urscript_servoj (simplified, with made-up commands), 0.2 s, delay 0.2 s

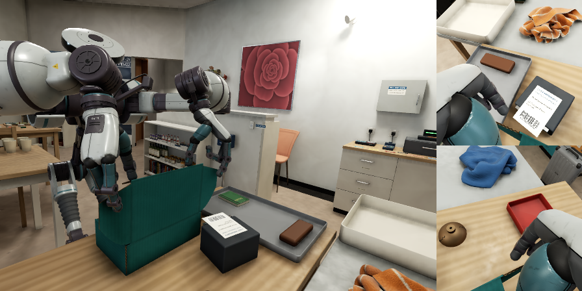R joints 122 47 -81 96 72 -91 99, 821 -214 1040, -6 36 -93, 66 -68 -31, 49, tips 22 10 153, 21 106 154, 8 54 93. L joints 125 31 -85 94 71 -95 116, 816 36 1042, -3 -36 -93, -64 -71 29, 50, tips 21 -10 153, 21 -106 155, 9 -54 93. Torso joints 387. Camera 1272 -435 1238, -64 74 -20, 74 67 7
right: servoj([2.1290, 0.8195, -1.4114, 1.6832, 1.2493, -1.5950, 1.7304])
right: rq_move(150)
right: set_thumb([0.022, 0.010, 0.153])
right: set_index([0.021, 0.106, 0.154])
right: set_middle([0.008, 0.054, 0.093])
left: servoj([2.1797, 0.5345, -1.4777, 1.6457, 1.2458, -1.6555, 2.0165])
left: rq_move(149)
left: set_thumb([0.021, -0.010, 0.153])
left: set_index([0.021, -0.106, 0.155])
left: set_middle([0.009, -0.054, 0.093])
set_torso([0.387])

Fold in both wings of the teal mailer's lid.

right: servoj([2.1069, 0.7678, -1.3885, 1.5256, 1.4377, -1.7188, 1.6750])
right: rq_move(151)
right: set_thumb([0.023, 0.011, 0.153])
right: set_index([0.021, 0.105, 0.154])
left: servoj([2.1339, 0.4999, -1.4246, 1.5027, 1.4460, -1.7369, 1.9662])
